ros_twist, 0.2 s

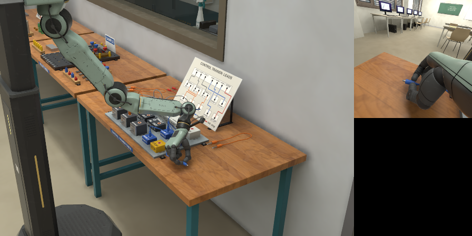R 449 -435 17, 0 -48 -88, -99 -15 8, 0, tips 22 41 129, 25 66 131, 8 54 76, -13 51 67. Base. Camera -482 -1840 1078, 48 76 -44, 84 -54 1

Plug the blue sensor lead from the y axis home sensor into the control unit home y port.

twist: {linear: {x: 0.000, y: 0.000, z: 0.034}, angular: {x: 0.00, y: 0.00, z: 0.00}}
gripper: {position: 0.000}
thumb: {thumb_x: 0.000, thumb_y: 0.000, thumb_z: 0.000}
index: {index_x: 0.000, index_y: 0.000, index_z: 0.000}
middle: {middle_x: 0.000, middle_y: 0.000, middle_z: 0.000}
ring: {ring_x: 0.000, ring_y: 0.000, ring_z: 0.000}
cmd_vel: {linear: {x: 0.000, y: 0.000}, angular: {z: 0.00}}
